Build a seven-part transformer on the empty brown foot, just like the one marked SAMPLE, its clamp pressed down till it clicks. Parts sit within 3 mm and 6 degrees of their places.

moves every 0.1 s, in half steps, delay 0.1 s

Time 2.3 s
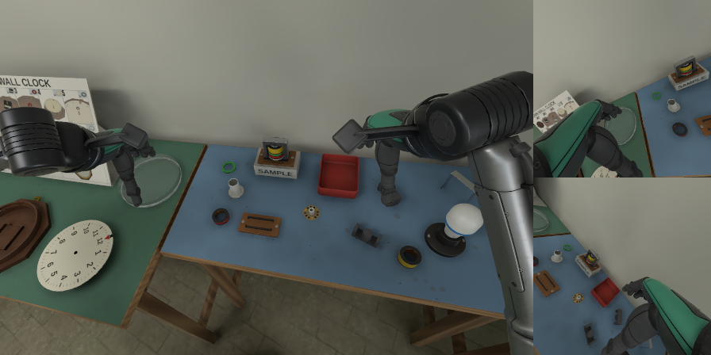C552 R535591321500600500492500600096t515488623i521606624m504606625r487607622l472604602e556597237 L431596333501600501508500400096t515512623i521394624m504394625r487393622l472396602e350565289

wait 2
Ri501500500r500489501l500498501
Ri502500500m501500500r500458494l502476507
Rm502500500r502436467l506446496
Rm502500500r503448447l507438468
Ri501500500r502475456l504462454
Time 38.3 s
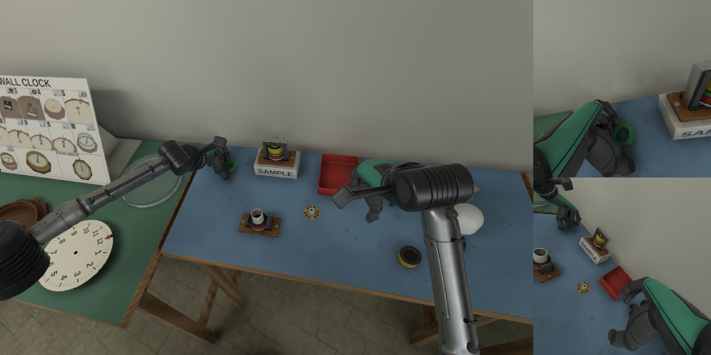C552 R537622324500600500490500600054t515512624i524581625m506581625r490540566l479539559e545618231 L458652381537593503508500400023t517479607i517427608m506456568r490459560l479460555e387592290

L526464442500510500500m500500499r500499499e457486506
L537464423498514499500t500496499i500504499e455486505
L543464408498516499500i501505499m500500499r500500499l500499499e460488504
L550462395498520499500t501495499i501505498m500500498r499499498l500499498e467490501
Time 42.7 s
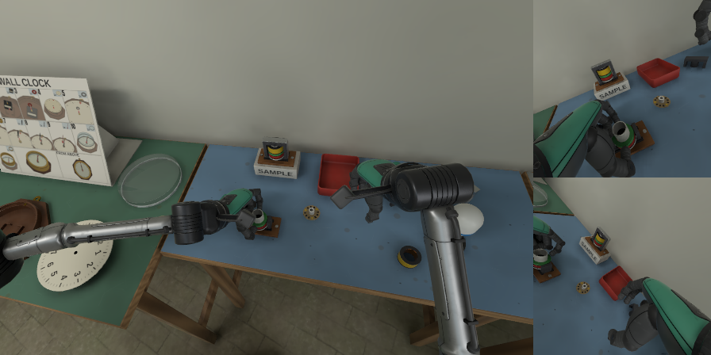C552 R537622324500600500490500600054t515512624i524581625m506581625r490540566l479539559e545618231 L481644332534594498479505402028t516483607i516424608m506456567r490458558l479460553e376592291

R501500498500502500500i500501500 L500498500i500498500m500502505l500501504
R505504493500514500500 L500488500m500501506r500500502l500501504
R512508486500528500500 L500474500m500500505r500500502l500500503
R518514478500548500500 L500450500m500499505
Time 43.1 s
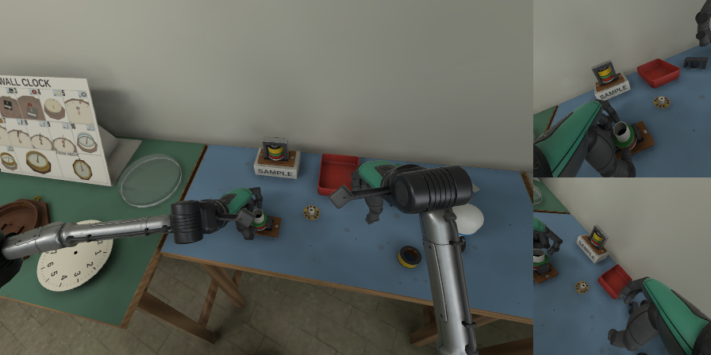C552 R538622323500600500497500600054t515512624i524582625m506581625r490540566l479539559e544618230 L481643332534594498479505402031t516485608i516421608m506458572r490458561l478461558e376592291

R521518473500566500500 L491432499m500499504r500500502
R521518473500574500500 L452430498500500507500m500499500l501500501e457458506
R520518475500576500500 L407444496501500513500r499500502e424454500
R519516477498576499500 L377458494500500517500e404458491
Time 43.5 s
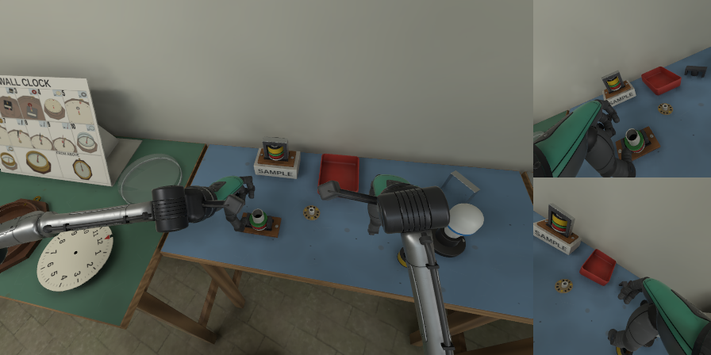C552 R542625319500600500534500594054t515512624i524582625m506581625r490540566l479539559e541622226 L478632332532595498479505402031t516485608i516421608m506457576r490458563l478461559e372587292

R519516477498576499500 L365470493501500520500r500500502e398464482
R521514478498576499500 L363476493501500523500r500501501e401464474
R519514479500576500500 L365480493500500524500r500501501e405466467
R517512483498568499500 L380484493499500522500r500501501e419470465
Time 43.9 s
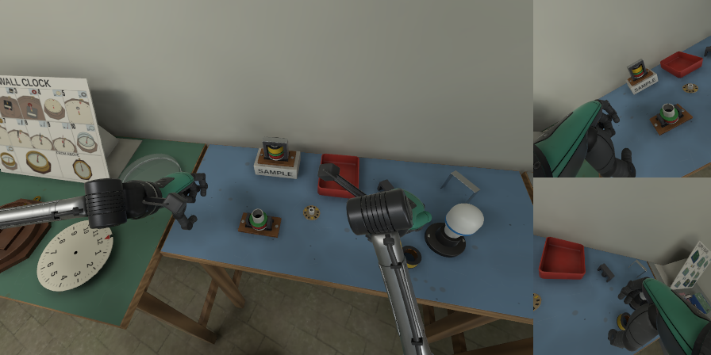C552 R547629313500600500581500558054t515512624i524582625m506581625r490540566l479539559e539624227 L448624330518598500479504402031t516485608i516421608m506456575r490459565l479461560e352579289

R516510484498558499500e531468515 L394486494499500519500
R519510484498556499500e588394496 L401486494500500517500
R522510479498564499500e614332498 L401484494498500516500
R523514477498572499500e594326515 L406486495500500514500
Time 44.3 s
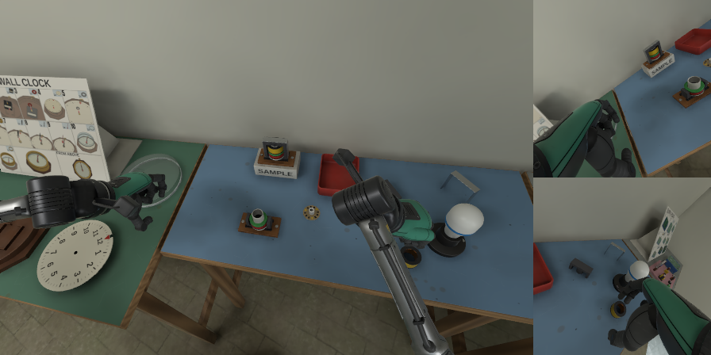C552 R550632310500600500598500519054t515512624i524582625m506581625r490540566l479539559e546616229 L426621329506600500479502402031t516485608i516421608m506456575r490460566l479461560e336573281

R525514479500576500500e557356530 L429490496
R529518479500572500500e530392534 L457496499499500504500
R539520486500558500500e513434526
R543526494499540502500e505470513
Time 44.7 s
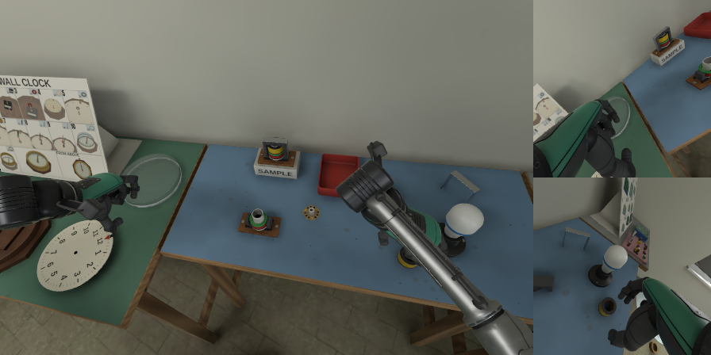C552 R554635306501600500597499475054t515512624i524582625m506581625r490540566l479539559e560586234 L413620328501600500479501402031t516485608i516421608m506456575r490460566l479461560e327571273

R538528502500520503500e501488508
R525526506
R512518504 L498500499
R503510502500500500500
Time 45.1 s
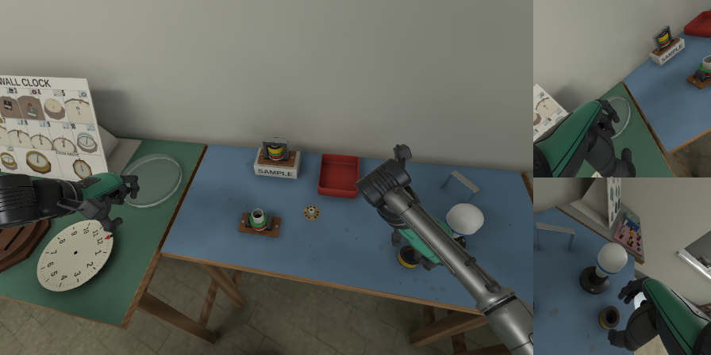C552 R562641306500600500590500457054t515512624i524582625m506581625r490540566l479539559e560582236 L413620328500600500479500402031t516485608i516421608m506456575r490460566l479461560e327571273

hold
hold
hold
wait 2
R498510499t500502500i500497500m500498500
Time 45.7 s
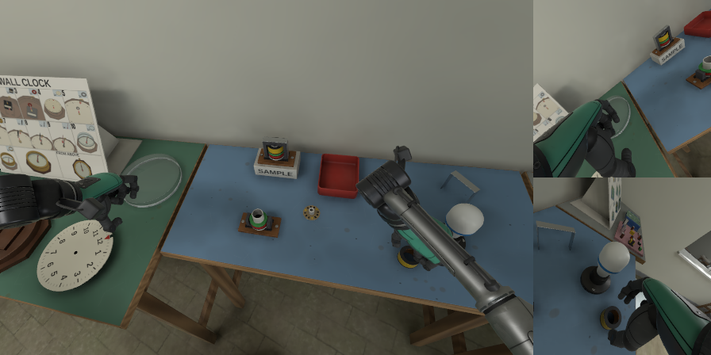C552 R562642306500600500590500457054t515512624i524582625m506581625r490540566l479539559e561581236 L413620328500600500479500402031t516485608i516421608m506456575r490460566l479461560e327571273

R500522497t501505500i499498500
R501532498t500502500i500498500
R503534500t500504500i500498500m500499500
R500526500t500501500m500498500
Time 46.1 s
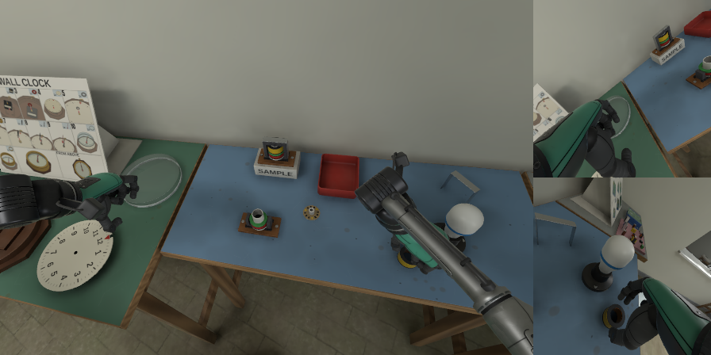C552 R562647306500600500590500457049t515515624i524580625m506580625r490540566l479539559e561581237 L413620328500600500479500402031t516485608i516421608m506456575r490460566l479461560e327571273

R500516500t500504500i500495500m500495500
Rt500504500i500495500
Ri500495500m500495500
Rt500498500i500495500m500495500
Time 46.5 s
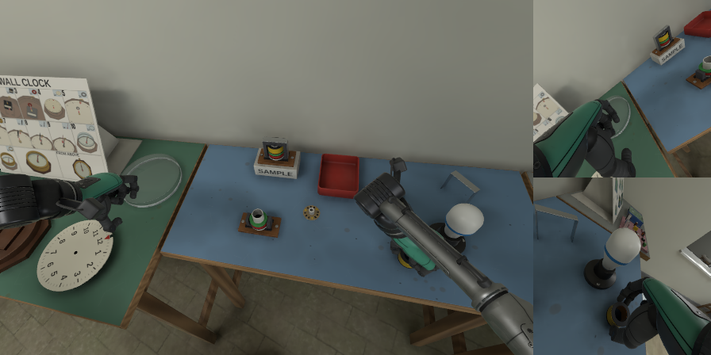C552 R562650306499600500590500457041t515519624i524575625m506575625r490540566l479539559e561579238 L413620328500600500479500402031t516485608i516421608m506456575r490460566l479461560e327571273

Ri500495500
Ri500495500m500501500
Ri500495500
Rt500503500i500499500m500499500
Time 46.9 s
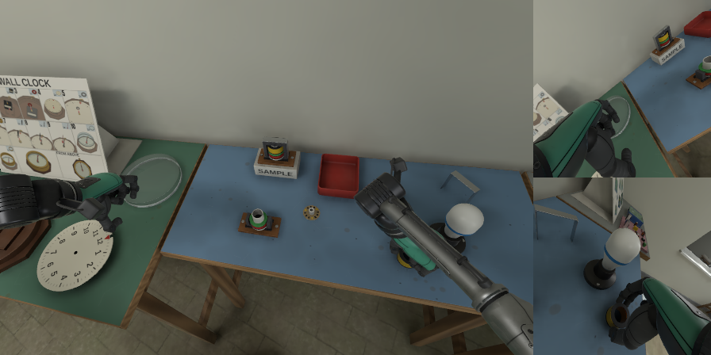C552 R562650306499600500590501457040t515516624i524570625m506572625r490540566l479539559e561579238 L413620328500600500479500402031t516485608i516421608m506456575r490460566l479461560e327571273

Rt501508499i499498499m500495499r500500499l500500499
Rt501507499i499499499m500496499r500500497l500500497
Ri499497499m500497499
R500498500t500507499i500496499m500497499r500500497
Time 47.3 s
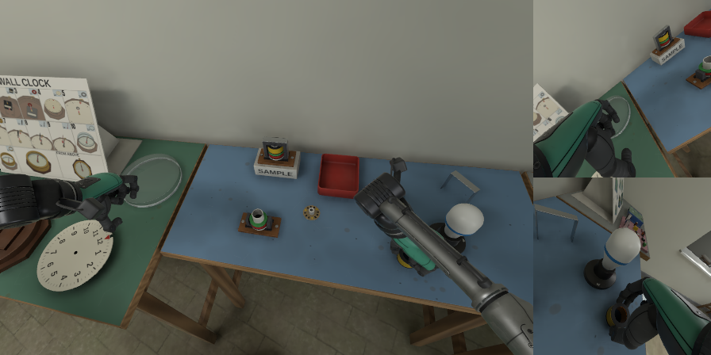C552 R562650306499600500590501457038t515518624i524570625m506571625r490540565l479540558e561579238 L413620328500600500479500402031t516485608i516421608m506456575r490460566l479461560e327571273

R500488500t500508499i500495499m500496499r500500497l501500498
R494476501500498500500l501501498
R473466508501488498500r500500497l501501498
R445460515500476497500r500501497l500500498
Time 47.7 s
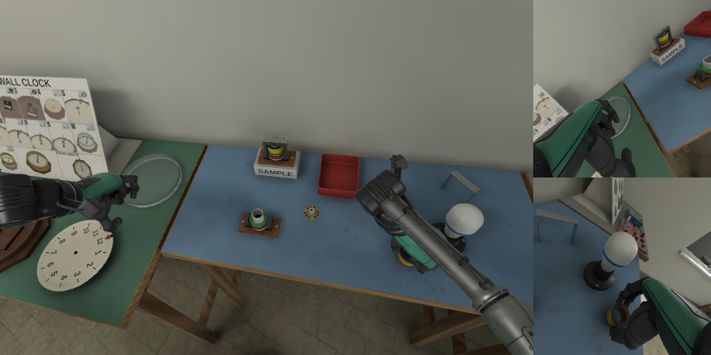C552 R562647306500600500591500458037t515518624i524569625m506571625r490540561l479540555e561580237 L413620328500600500479500402031t516485608i516421608m506456575r490460566l479461560e327571273

R413460526498460499500t501509499m500496499l500500498
R391462536500446500500t501511499i499495499m500495499r500501498l500500498
R378468541500432500500t501512499i499494499r500501498l500501498
R371472541500424500500
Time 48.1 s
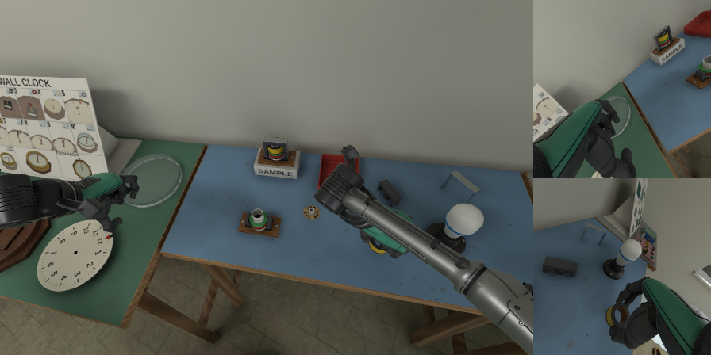C552 R546640311500600500598500482037t515518624i524569625m506570625r490541558l479540553e560571243 L413620328500600500479500402031t516485608i516421608m506456575r490460566l479461560e327571273

R368474541500420500500
R369474542499420502500r499501499l500501499
R369474542499420502500
R368474544499420502500
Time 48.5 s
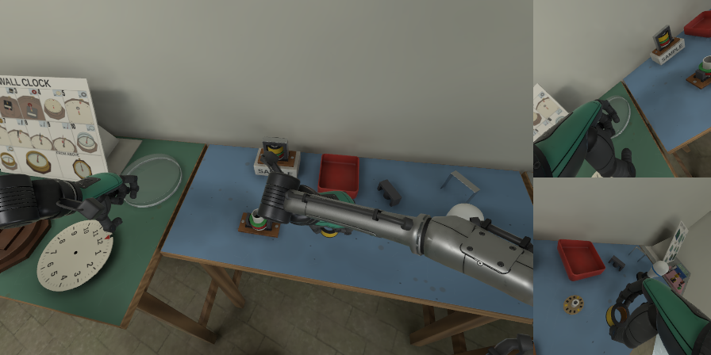C552 R520635319501600500593499536036t515518625i524570625m506571625r490542557l478541551e554553257 L413620328500600500479500402031t516485608i516421608m506456575r490460566l479461560e327571273

R372476542500426500500
R379478539502434501500
R395486534500448503500
R416492529500462503500
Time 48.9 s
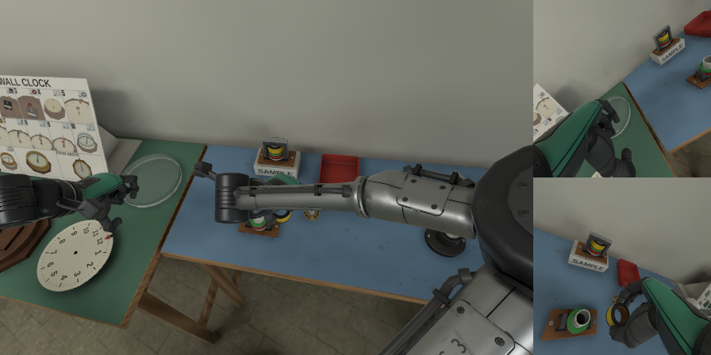C552 R491630328501600500560499580036t515518625i524570625m506571625r490542556l478542551e543543269 L413620328500600500479500402031t516485608i516421608m506456575r490460566l479461560e327571273

R441504522500476503500
R462512515500484503500
R483514507
R493508503
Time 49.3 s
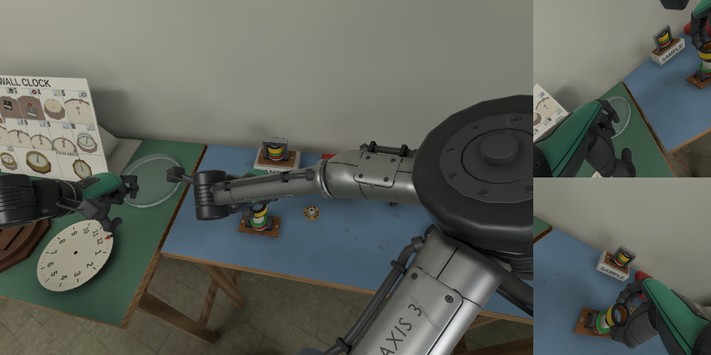C552 R480632332500600499546500589036t515518625i524570625m506571625r490542556l478542551e536540276 L413620328500600500479500402031t516485608i516421608m506456575r490460566l479461560e327571273

R500504500
hold
hold
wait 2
R497504498496500499500
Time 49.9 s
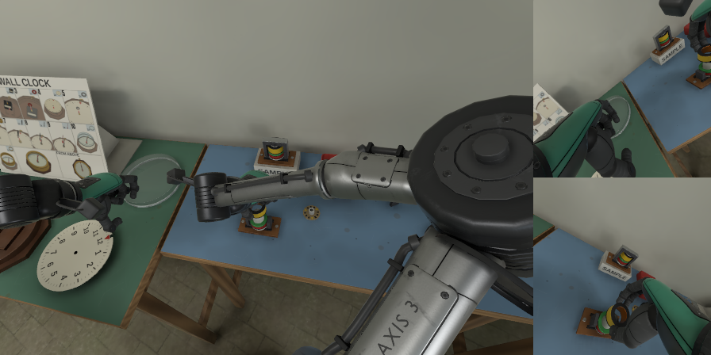C552 R480633332500600500546500589036t515518625i524570625m506571625r490542556l478542551e536541277 L413620328500600500479500402031t516485608i516421608m506456575r490460566l479461560e327571273

R495508494494500498500
R496508495494500498500
hold
R500502500
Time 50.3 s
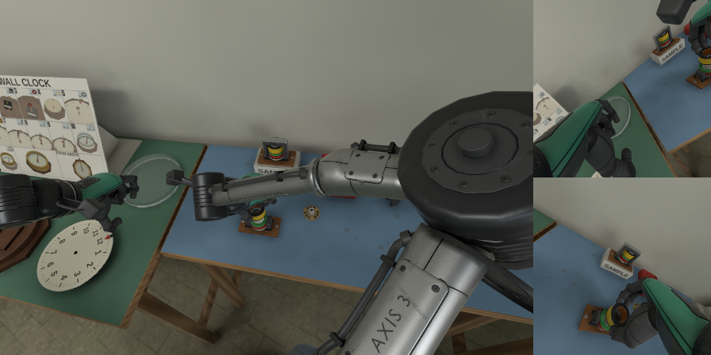C552 R480634331500600497546503589036t515518625i524570625m506571625r490542556l478542551e534541278 L413620328500600500479500402031t516485608i516421608m506456575r490460566l479461560e327571273

hold
R498502499
R498504499
R500504500
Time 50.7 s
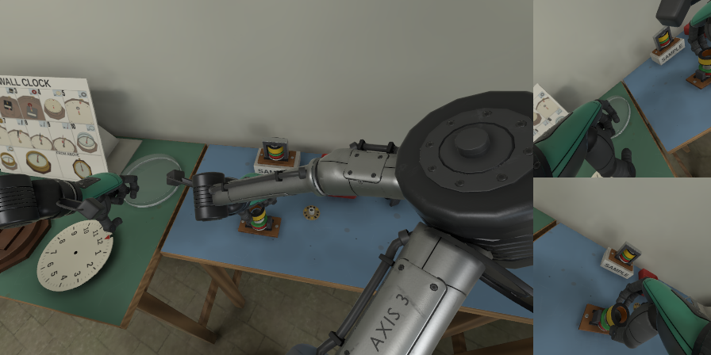C552 R479635331500600496546503589036t515518625i524570625m506571625r490542556l478542551e534541278 L413620328500600500479500402031t516485608i516421608m506456575r490460566l479461560e327571273

R500504500
R501504498
hold
hold
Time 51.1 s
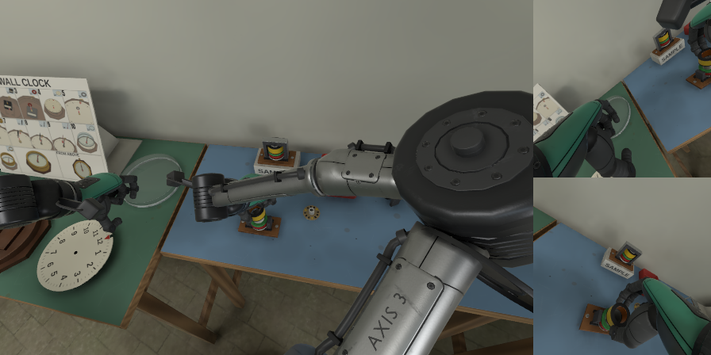C552 R479635331501600496546503589036t515518625i524569625m506570625r490542556l478542551e534541279 L413620328500600500479500402031t516485608i516421608m506456575r490460566l479461560e327571273

hold
hold
R501496498
R501490498
hold
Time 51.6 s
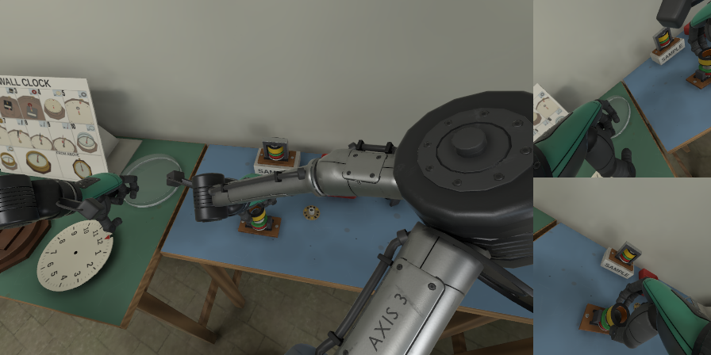C552 R479635331501600496546503589036t515518625i524569625m506570625r490542556l478542551e534541279 L413620328500600500479500402031t516485608i516421608m506456575r490460566l479461560e327571273

hold
hold
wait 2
R500498500502500504500
R502500501503500507500
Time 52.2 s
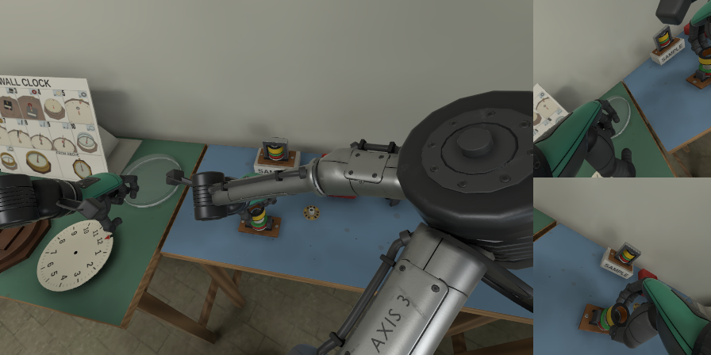C552 R479634331500600496546503589037t515518625i524569625m506571625r490542556l478542551e534541278 L413620328500600500479500402031t516485608i516421608m506456575r490460566l479461560e327571273

hold
R502502501
R500502500e504508501
R500504500
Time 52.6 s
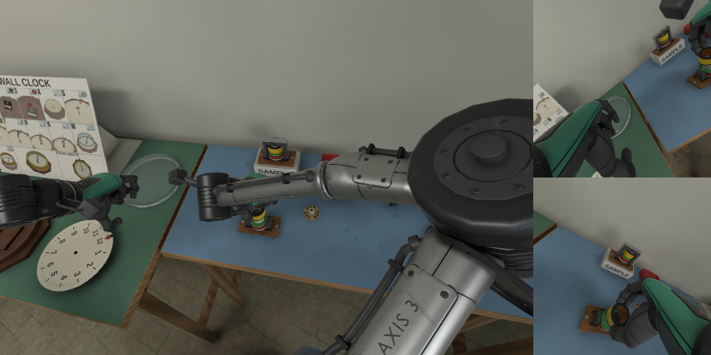C552 R480635331497600497546504589037t515518625i524569625m506571625r490542556l478542551e536542277 L413620328500600500479500402031t516485608i516421608m506456575r490460566l479461560e327571273

R500504500
R501504498
hold
hold
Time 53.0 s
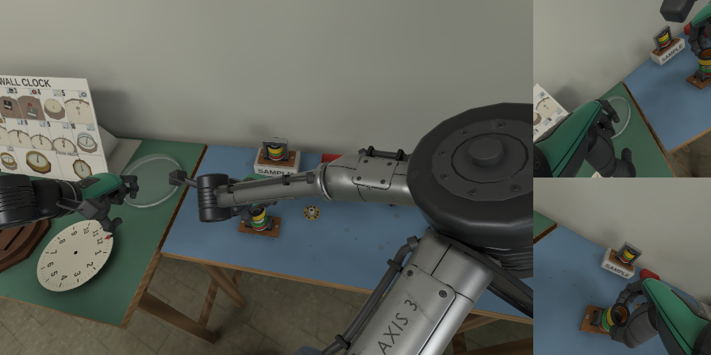C552 R480635331498600497546504589036t515518625i524569625m506570625r490542556l478542551e536543277 L413620328500600500479500402031t516485608i516421608m506456575r490460566l479461560e327571273

hold
hold
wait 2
R500504500
R500510500
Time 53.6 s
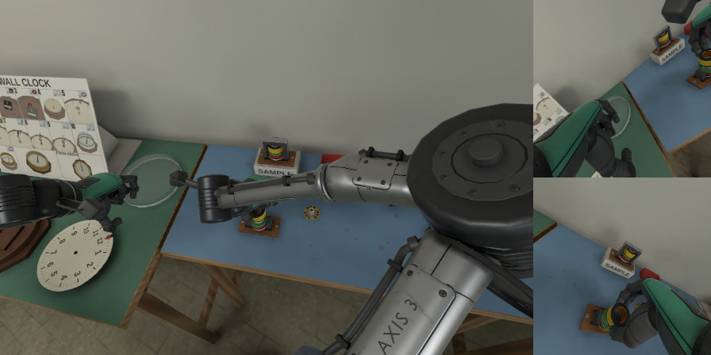C552 R480636331498600497546504589037t515518625i524569625m506570625r490542556l478542551e536543278 L413620328500600500479500402031t516485608i516421608m506456575r490460566l479461560e327571273

R500518500
R500520500
R500516500
R500508500502500501500t500509499i500496500m500496499
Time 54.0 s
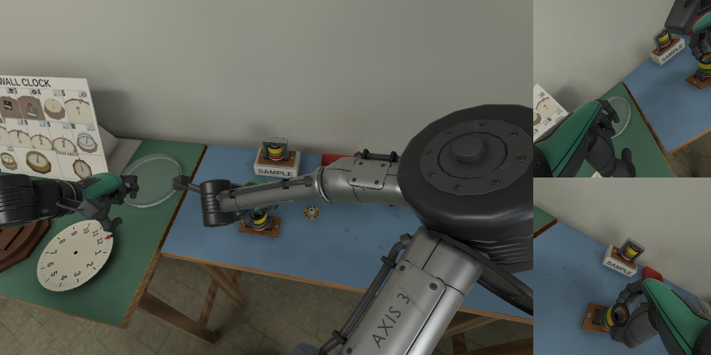C552 R480640331498600497546504589037t515518625i524569625m506570625r490542556l478542551e536544279 L413620328500600500479500402031t516485608i516421608m506456575r490460566l479461560e327571273

R500504500t500503500i500499500m500499500
Rt500499500i500501500m500501500
Rt500499500m500501500
Rt500498500i500502500m500502500
Rt500498500i500503500m500503500
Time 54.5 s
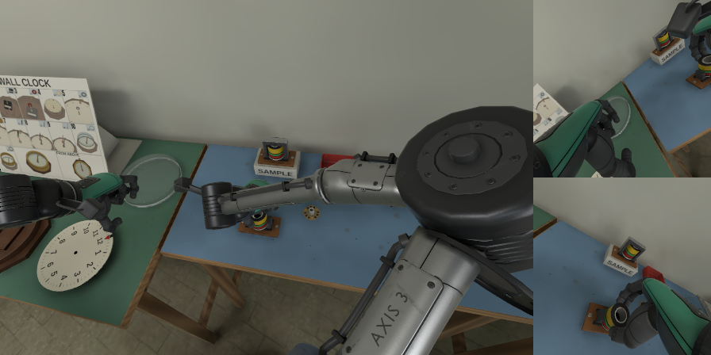C552 R480640331497600498546503589040t515516625i524571625m506572625r490542556l478542551e535545279 L413620328500600500479500402031t516485608i516421608m506456575r490460566l479461560e327571273

Rt500495500i500507500m500507500r500499501l500499501
Rt500496500i500507500r501497503
Rt500499500i500506500m500505500r500499506l501498505
Rt501502500i500501500m500501500r500499505l501499503
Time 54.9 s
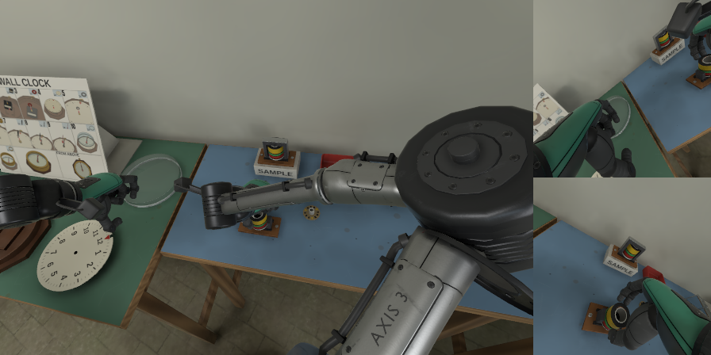C552 R480640331497600498546503589050t514513625i524577626m506578625r490541557l478541552e535545279 L413620328500600500479500402031t516485608i516421608m506456575r490460566l479461560e327571273

R500492500t501497500i500505500m500505500l501499506
R501482498t500491500i500511500m500510500r500500502
R513470502500496500500t500489500i500511500m500511500r500500502l500499504
R534462504500492500500r500500502l500500502
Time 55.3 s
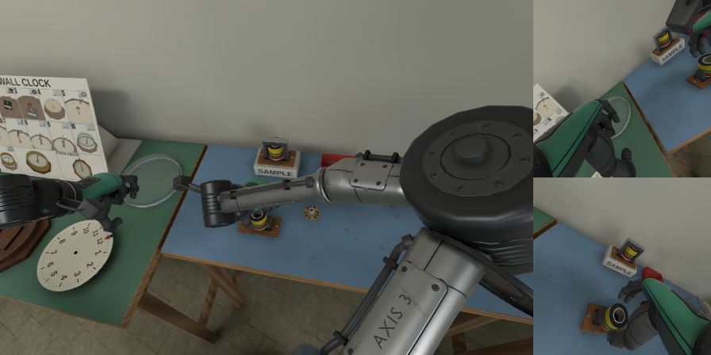C552 R480639331497600498546503589058t515510625i524583626m506584626r490540563l479540557e536544279 L413620328500600500479500402031t516485608i516421608m506456575r490460566l479461560e327571273

R566468510500484500500r500500502l500500501
R601482517500476500500r500500502
R623494521500468500500
R631500522500462500500
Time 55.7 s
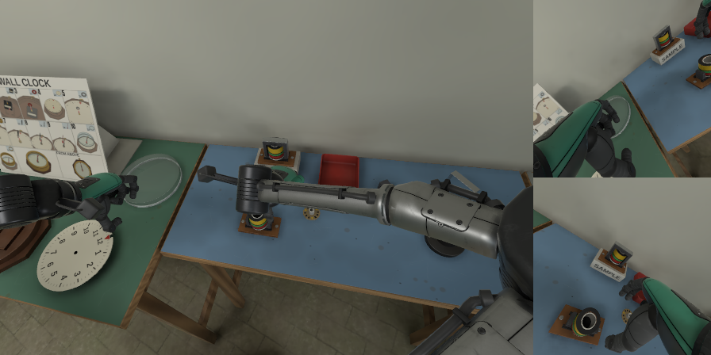C552 R495633334497600498534503594073t515502625i524590626m506591625r490540565l478539559e548547265 L412620328501600500479500402031t516485608i516421608m506456575r490460566l479461560e326571273

R631504522498456499500
R629506523500454500500e533662398
R626508523501452498500
R633508520501454498500
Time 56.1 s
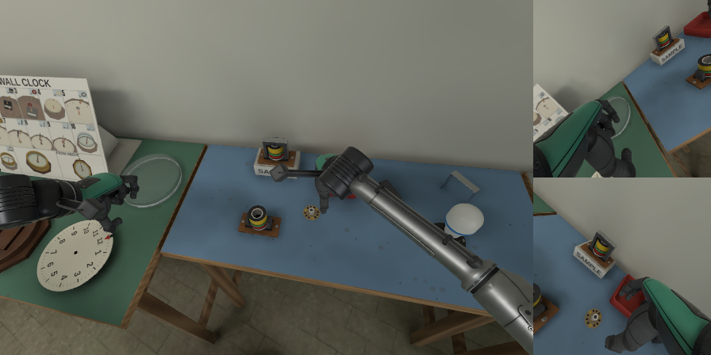C552 R522633339497600498505502600073t515502625i524590626m506591625r490540566l478539559e560573242 L413619328500600500479500402031t516485608i516421608m506456575r490460566l479461560e327571273

R629504523502456497500
R623504523504460498500
R610508521504468498500
R591510518501476498500
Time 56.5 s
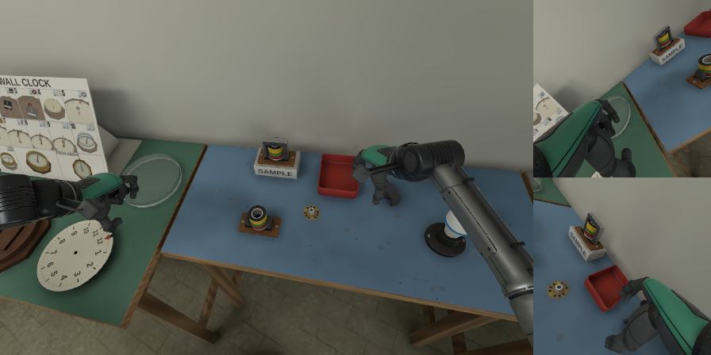C552 R548635344499600499476500597073t515502625i524590626m506591625r490540566l478539559e560582238 L413620328500600500479500402031t516485608i516421608m506456575r490460566l479461560e326571273

R567514513501484498500e499412539
R545518510502490497500e496420534
R521522505e497456525
R505516503e495482514
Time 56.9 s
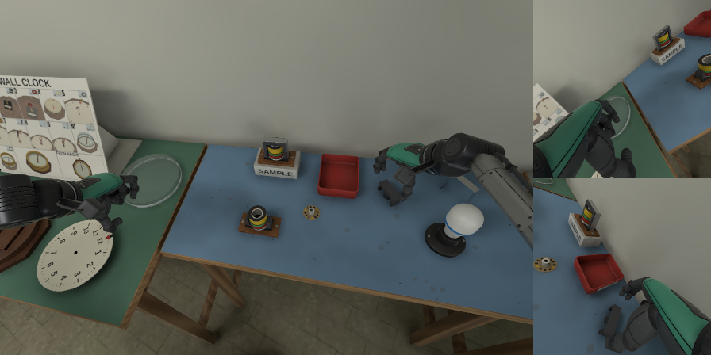C552 R561639347500600500466500594073t515502625i524590626m506591625r490540566l478539559e560568245 L413620328500600500479500402031t516485608i516421608m506456575r490460566l479461560e327571273

hold
hold
hold
hold
hold
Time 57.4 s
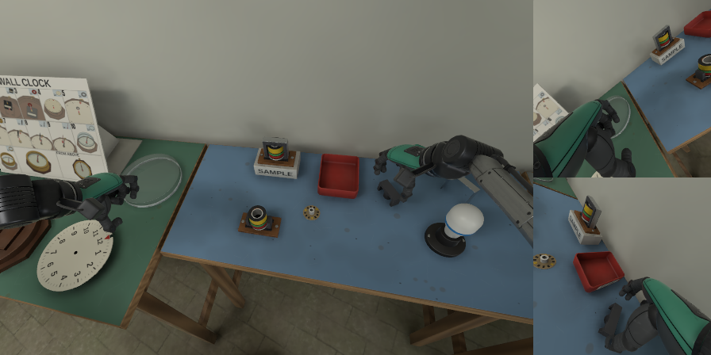C552 R561640347500600500466500594073t515502625i524590626m506591625r490540566l478539559e559566246 L413620328500600500479500402031t516485608i516421608m506456575r490460566l479461560e327571273

R503510500t500502500i499498500m500498500
R505520503i499499500
R505532503t500507500i499497500m500496499r500500498l501500499
R502534504t500503500i500496500m500496500r500500501l501500500
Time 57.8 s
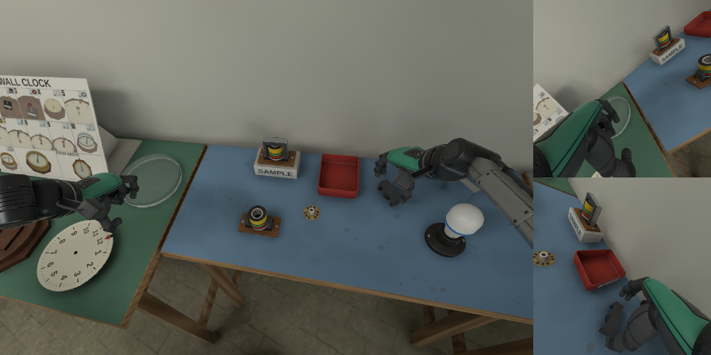C552 R562643347500600500466500594070t515504625i523589626m506589625r490540566l478539559e559565248 L413620328500600500479500402031t516485608i516421608m506456575r490460566l479461560e327571273

R502528501502500501500t500503500m500495500r500500501
R502514501t500503500i501496500m500495501r500500501l500500501
Ri500496500m500495500
R500500500t500503500i500496500m500495500
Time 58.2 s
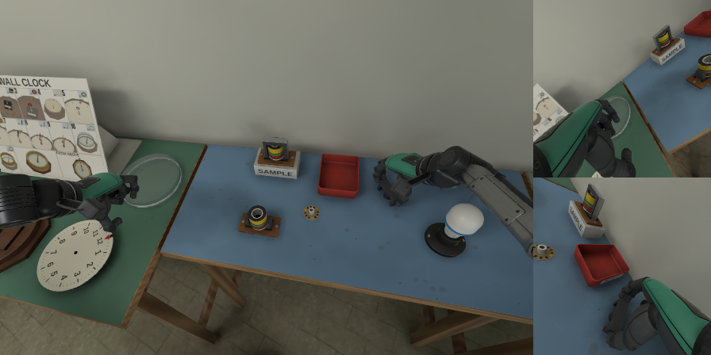C552 R562648347500600500466500594062t515507625i524585626m506584625r490540566l479539559e558565251 L413620328500600500479500402031t516485608i516421608m506456575r490460566l479461560e327571273

Rt500498500i500495500m500495500
Ri500495500m500499500
Ri500495500
Rt500504500i500499500m500498500
Rt500510500i500497500m500495499r500501498l500500498
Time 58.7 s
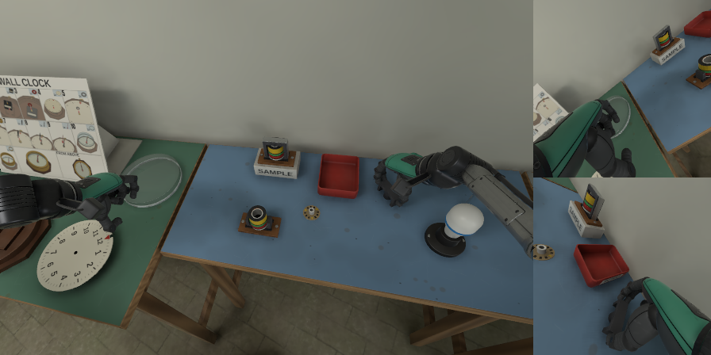C552 R562648347500600500466500594059t515506625i524579626m506580626r490540566l479539560e558565251 L413620328500600500479500402031t516485608i516421608m506456575r490460566l479461560e327571273

Rt501516499i499494499m500492498r500500497
Rt501516499i499492499m500492498r500500497l501500497
Rt501517499i499491499m500491498r500500497
R500496500m500491498r500500497l501501498
R500488500r500500497l500500498
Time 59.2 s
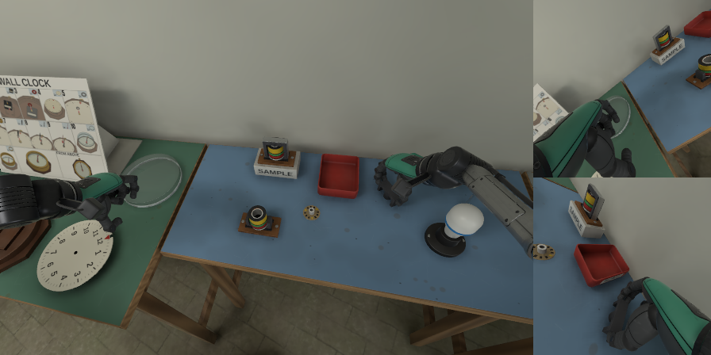C552 R562648347500600500466500594055t515509625i524579625m506579625r490540563l479539557e558565251 L413620328500600500479500402031t516485608i516421608m506456575r490460566l479461560e327571273

R498478499500498500500r500500497l500500498
R492456497500494500500
R482438494500488500500r500501497l500501498
R452430488500480500500
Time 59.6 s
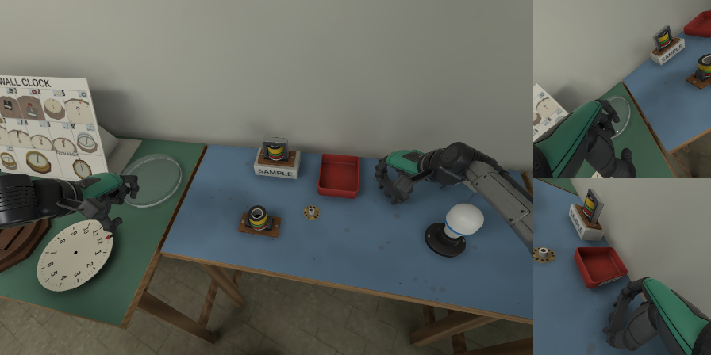C552 R562644347500600500464500593055t515508625i524578626m506579625r490540560l479540554e559565249 L413620328500600500479500402031t516485608i516421608m506456575r490460566l479461560e327571273

R421436481498472499500
R394452476498464499500r500501498l500501498
R379470473498458499500
R373482471497454500500
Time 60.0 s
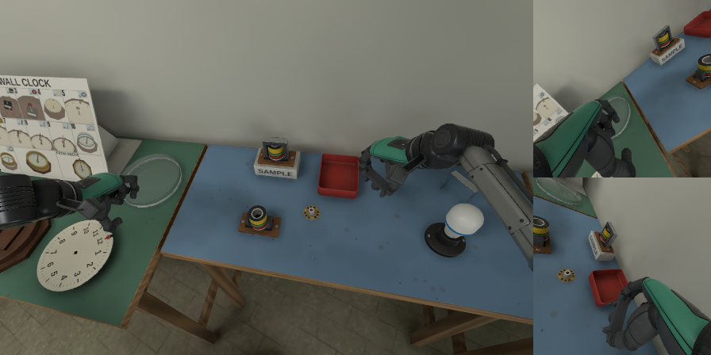C552 R547631345500600501448500585055t515508625i524578626m506578625r490541557l478541553e560574242 L413620328500600500479500402031t516485608i516421608m506456575r490460566l479461560e327571273

R370488472499452502500r499502499
R370490472499452502500
R369492471500452500500
R368492472500452500500
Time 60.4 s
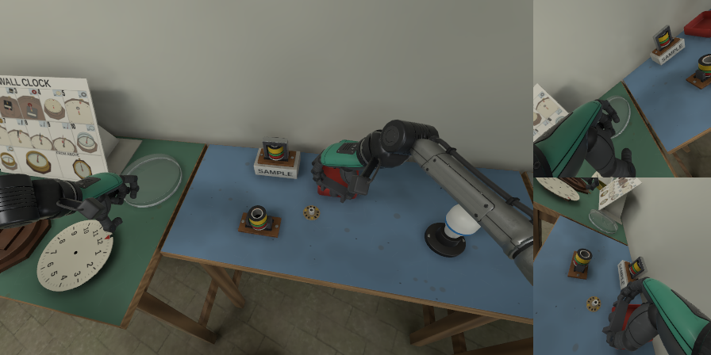C552 R525629340501600500426500567055t515508625i524578626m506578625r490542556l478542551e559563246 L413620328500600500479500402031t516485608i516421608m506456575r490460566l479461560e327571273

R369494474499454502500
R378496475499460502500
R389498477500468503500
R408502481500476503500
